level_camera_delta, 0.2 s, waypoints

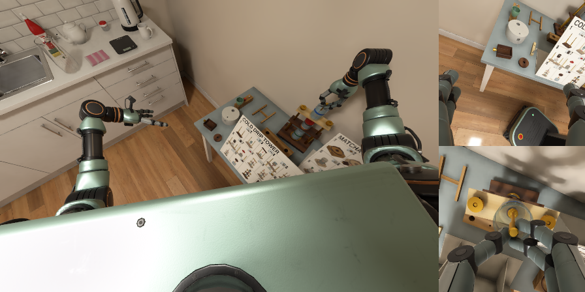R 511 549 478, 5 100 7, 90 -1 -44, 0, tips 0 -9 145, 12 12 147, -12 3 144. L -299 576 417, 65 67 37, 69 -31 -65, 126, tips 0 75 145, 12 -74 147, -12 -74 147. Base. Camera 890, 0 90 43, 100 0 0

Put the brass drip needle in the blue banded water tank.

R500500500499500500501t500499500i500501500m500500500 L500500500500500500500 B500500500
